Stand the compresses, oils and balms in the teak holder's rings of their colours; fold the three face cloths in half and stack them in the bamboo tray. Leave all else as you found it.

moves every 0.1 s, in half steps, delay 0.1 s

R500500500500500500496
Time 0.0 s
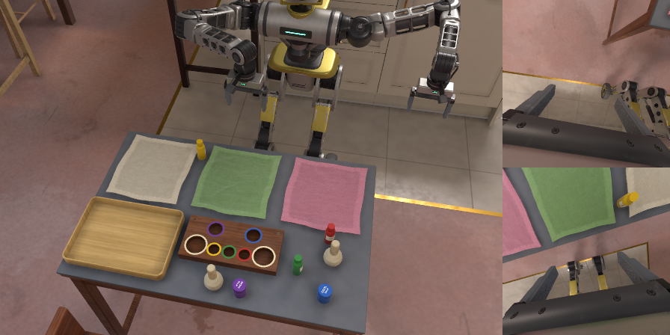C551 R488779541500600500404500528110e441736594 L642798548500600500404500528110e662744617

R493506498496500501500
R479514495491500502496
R459528491483500505500
R440540488474500507496
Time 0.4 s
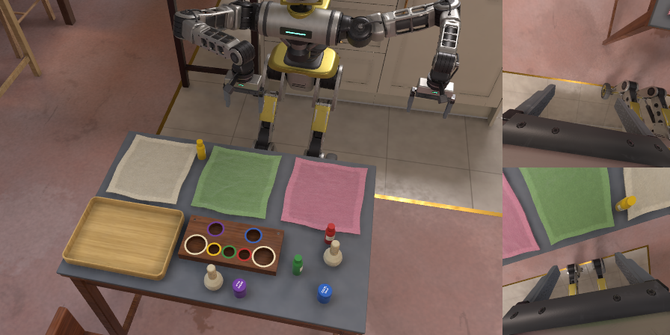C551 R484782540498600493404500528102e437737597 L642798548500600500404500528110e662744617

R427548486470500509500
R421550483468500510496
R420552481467500509500
R421550483466500510496
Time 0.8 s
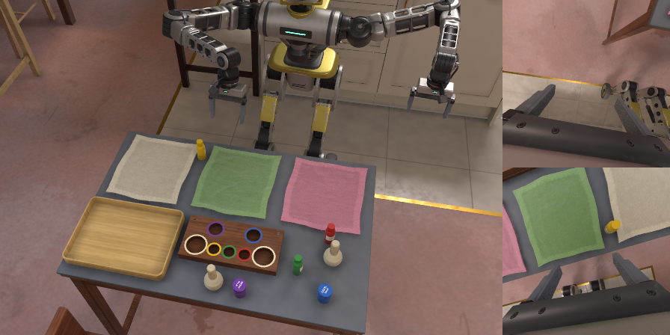C551 R467793536491595470404500528094e425744607 L642798548500600500404500528110e662744617

R423550484467500511500
R426546484468500510496
R438538486474500507500
R455528493480500505496
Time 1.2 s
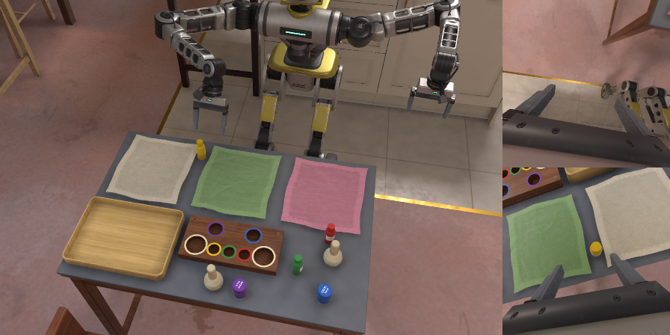C551 R452803533485585449404500528086e416752618 L642798548500600500404500528110e662744617

R475516496489500502500
R490506498496500501496
R499500499
R500500500500500500496
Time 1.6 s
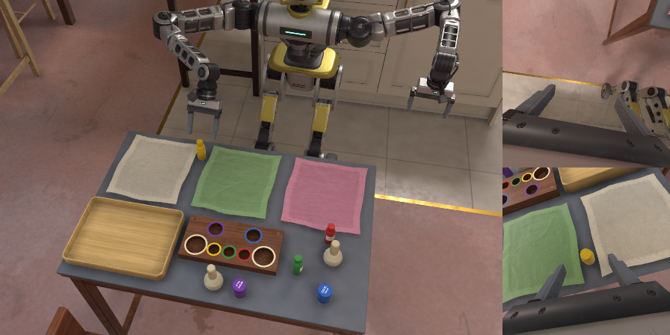C551 R448805532484582445404500528074e415754621 L642798548500600500404500528110e662744617

hold
R500500500500500500496
hold
R500500500500500500496
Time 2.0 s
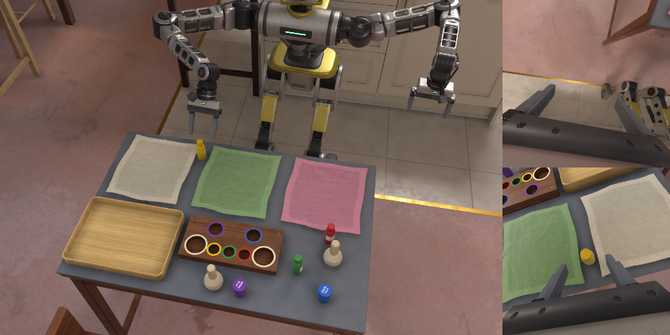C551 R448805532484582445404500528070e415754621 L642798548500600500404500528110e662744617

hold
R500500500500502500496
hold
R499502499501500501496
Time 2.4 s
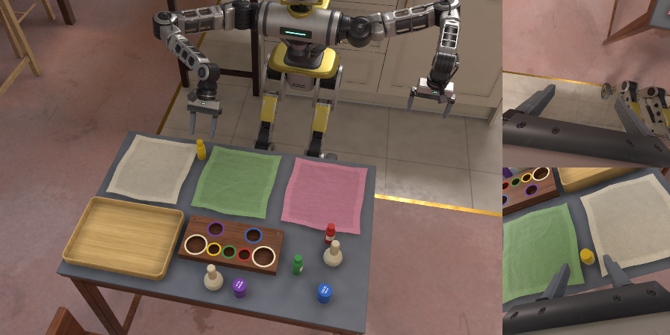C551 R448805532484582445404500529062e415754621 L642798548500600500404500528110e662744617

R497508494e503494494
R496518490
R495530483
R492540480
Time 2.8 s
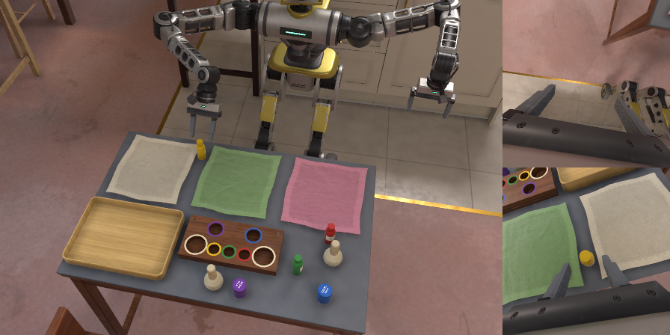C551 R448809530483582445404500528058e416754619 L642798548500600500404500528110e662744617

R492542477
R494538479500500500497
R494530484500500500497
R495520491500500500497
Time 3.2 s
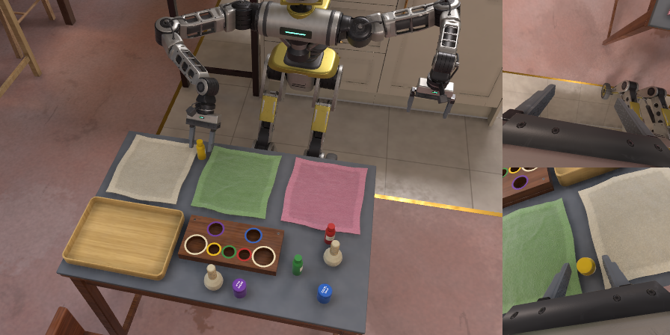C551 R446818526483582446404500529055e417757616 L642798547500600500404500528110e662744617

R499510496
hold
hold
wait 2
R500498500500500500496
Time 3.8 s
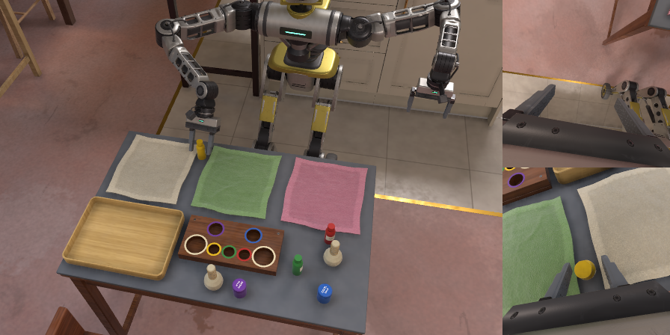C551 R446818525484582445404500528055e417758615 L642798548500600500404500528110e662744617

R500498500497500500500
R500500500497500500496
R500502500500500500500
R500500500500500500496
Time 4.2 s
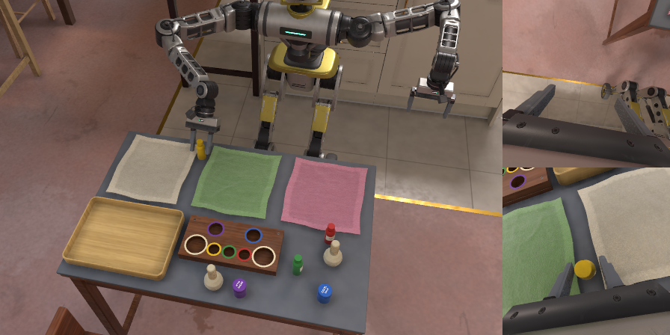C551 R446818525484582445404500528047e417758615 L642798548500600500404500528110e662744617

hold
R500500500500500500496
hold
R500500500500500500496
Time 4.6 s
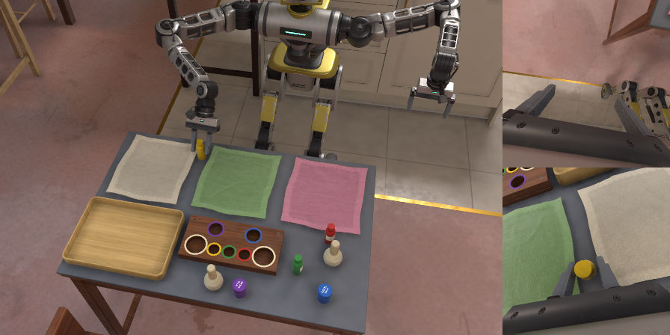C551 R446818525484582445404500528039e417758615 L642798548500600500404500528110e662744617

hold
R500500500500500500496
hold
R500500500500500500496
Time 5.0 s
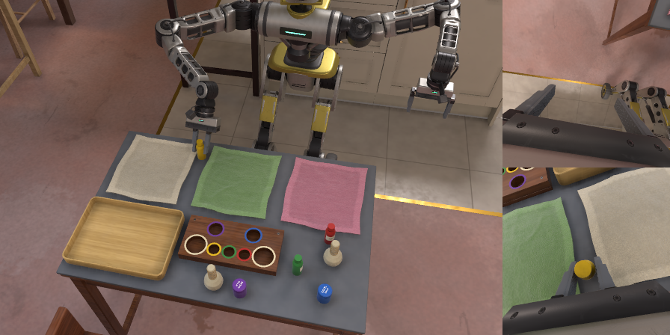C551 R446818525484582445404500528031e417758615 L642798548500600500404500528110e662744617

hold
R500498500500500500496
R500488500
R503476500
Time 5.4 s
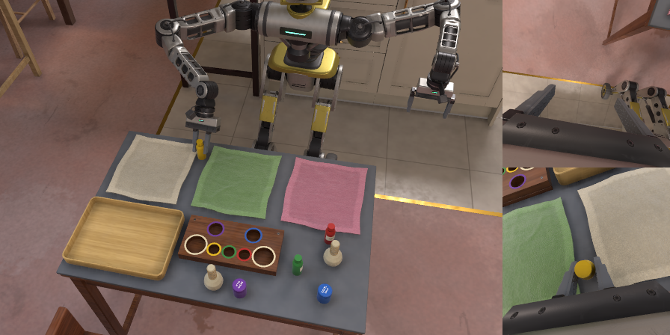C551 R446817525484582445404500528029e417758616 L642798548500600500404500528110e662744617

R506462500
R511454498501500501500
R527448497503498500500
R547452498501494499500
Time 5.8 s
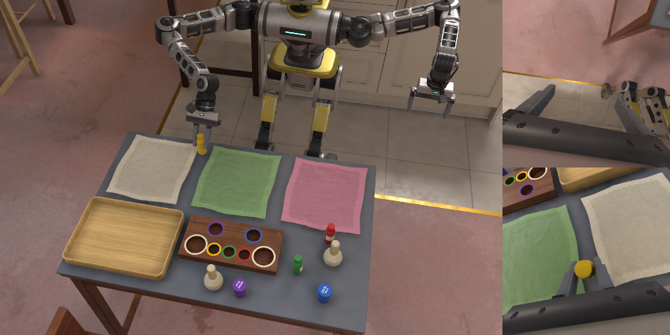C551 R449808525484582445404500528029e418754615 L642798548500600500404500528110e662744617

R568462497500492500500
R582470495499490501500e527476461
R589474494500490500500e533476456
R592478494500490500500e537478455
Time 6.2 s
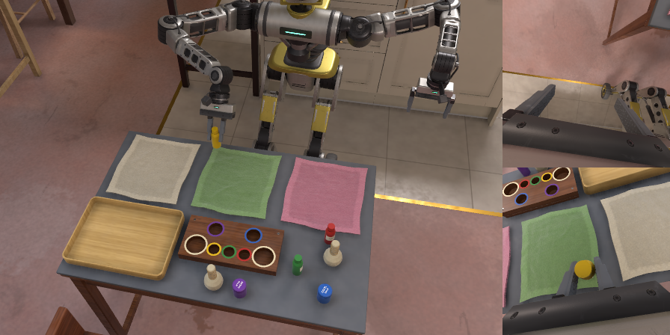C551 R466801524487582444402500521029e423749607 L642798548500600500404500528110e662744617

R592478494500490500500
R592478494500488500500
R591476495500490500500
R584480496499490499500
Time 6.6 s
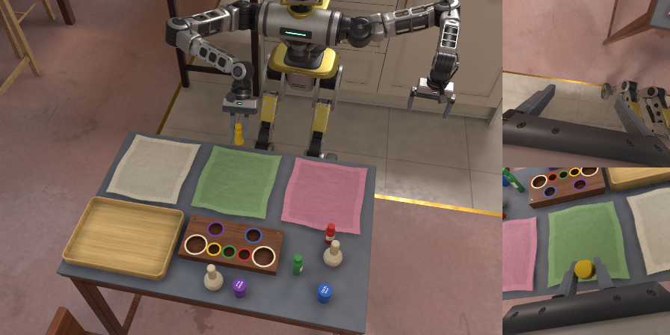C551 R485796523492582444401499514029e433745597 L642798548500600500404500528110e662744617

R572482496499492499500
R557486497500494500500
R541490497500494500500
R528494498
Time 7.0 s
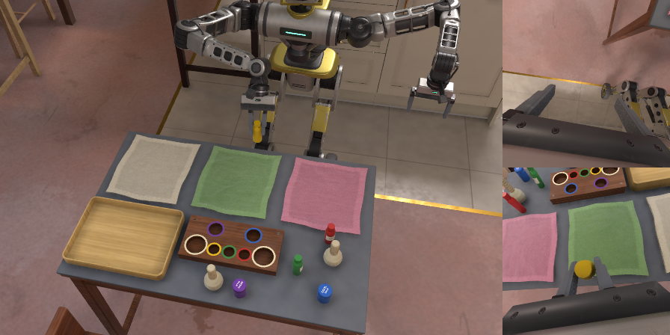C551 R498793522495582443400499508029e440743592 L642798547500600500404500528110e662744617

R513496499
hold
hold
hold
hold
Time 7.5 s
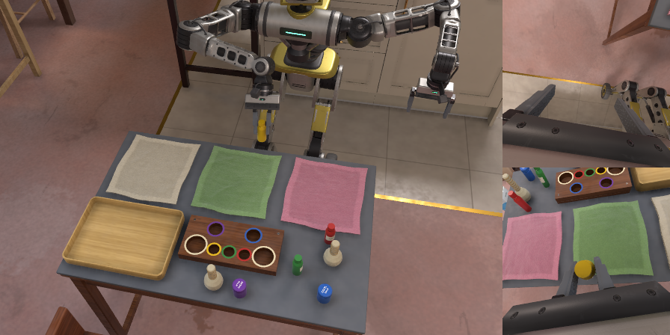C551 R500793522495582443400500508029e441743591 L642798548500600500404500528110e662744617

hold
B502500495
B504500487
B507500478
L499500499 B510500469
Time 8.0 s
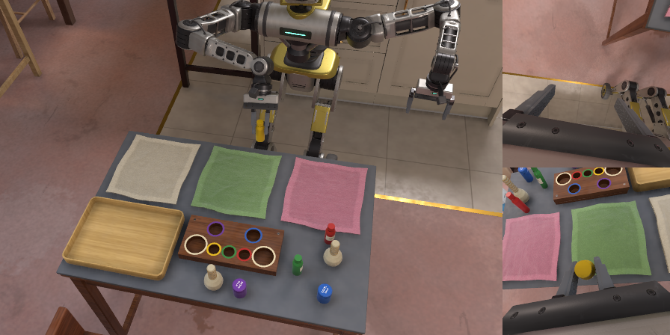C551 R495793522493582443401500511029e439743593 L639798543500600500405500532110e661744611

B513499461
R497500500 B515499453
B518499446
L499500499 B520499440
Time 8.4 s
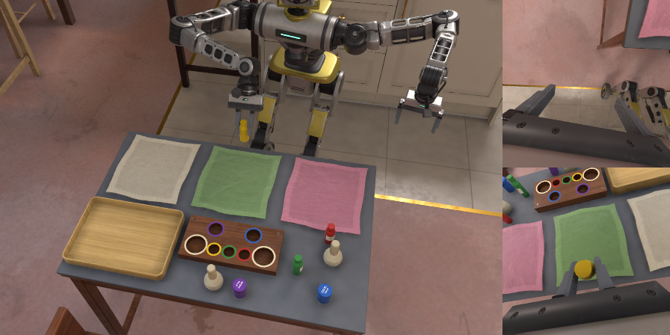C551 R479793523487582444403500523029e430743602 L624798527500600500409500542110e653745589

B521499434
B523499429
R499500501 B524498425
L497500500 B525498422
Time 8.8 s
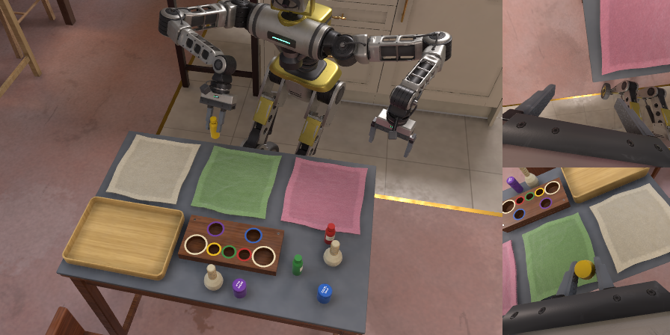C551 R452793529476582448409500542029e420743617 L595798503500600500420500560110e635745557

B526498419
B527498418
B527498418
B527498418
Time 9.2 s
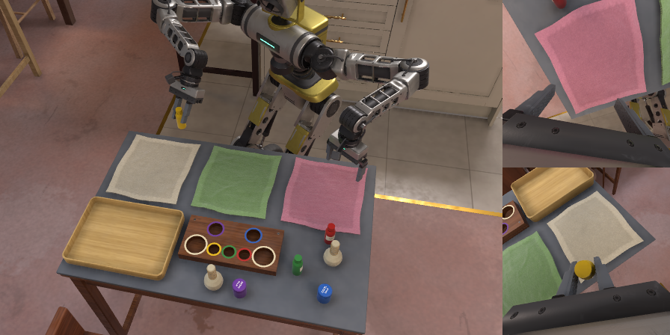C551 R418793546462582457424500565029e412743637 L548798482500600500439500579110e605745526

B526498419
B525498422
B524498426
B523499430
